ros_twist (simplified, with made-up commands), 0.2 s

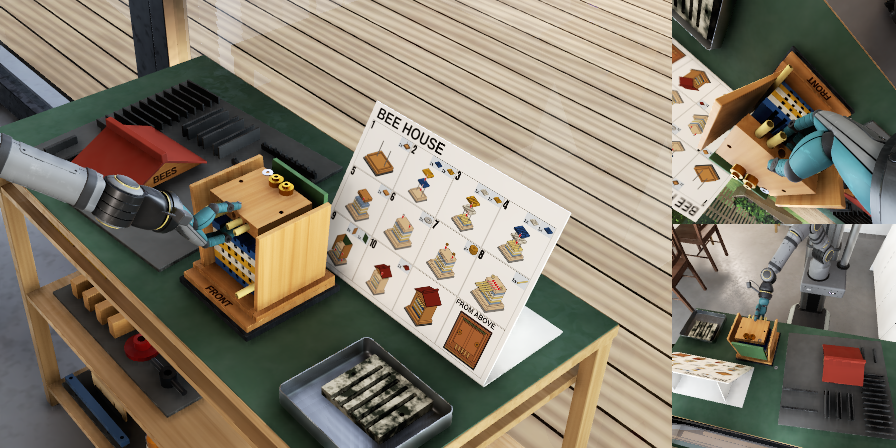R 612 -244 177, 100 -5 3, 3 4 -100, 18, tips 12 25 104, 21 55 106, 2 56 105. Base. Camera -79 -1334 1131, 51 61 -60, 78 -63 1

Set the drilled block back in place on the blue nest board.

twist: {linear: {x: 0.001, y: 0.003, z: 0.001}, angular: {x: -0.02, y: -0.01, z: 0.00}}
gripper: {position: 0.003}
thumb: {thumb_x: 0.000, thumb_y: 0.000, thumb_z: 0.000}
index: {index_x: 0.000, index_y: 0.000, index_z: 0.000}
middle: {middle_x: 0.000, middle_y: 0.000, middle_z: 0.000}
cmd_vel: {linear: {x: 0.000, y: 0.000}, angular: {z: 0.00}}
